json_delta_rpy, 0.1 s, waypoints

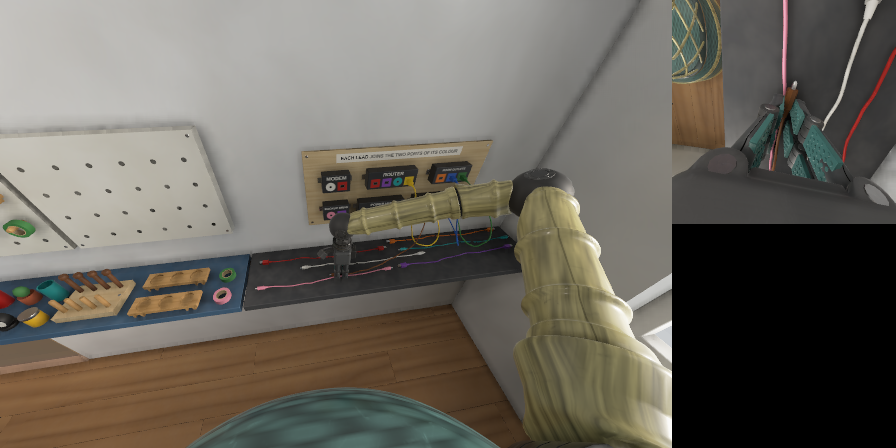R 657 -98 740, -1 1 -100, 100 -9 -1, 12. Base. Camera 133 -11 1431, 76 -10 -65, -13 -99 0

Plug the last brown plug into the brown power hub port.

{"arm": {"position": {"x": 1.7, "y": 0.0, "z": -4.2}, "rotation": {"roll": -0.3, "pitch": -0.5, "yaw": -0.4}, "grip": 0.00}, "base": {"forward": -0.2, "left": 0.0, "turn_left": 0.0}}
